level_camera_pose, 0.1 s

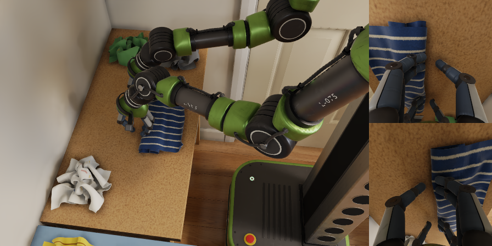R -153 909 749, 0 100 0, 99 0 -13, 18, tips 0 -18 145, 12 17 147, -12 17 146. L -171 909 610, 0 100 -1, -99 0 14, 18, tips 0 19 146, 12 -16 147, -12 -17 147. Base. Camera 1697, -2 82 57, 100 3 0
R462727437500600500599500487018t500500500i500500500m500500500 L457727403500600499401500514018t500500500i500500500m500500500 B500500500

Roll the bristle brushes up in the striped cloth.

R462725437500600500599500487019 L457725403500600499401500514018t500499499i500499500m500499501
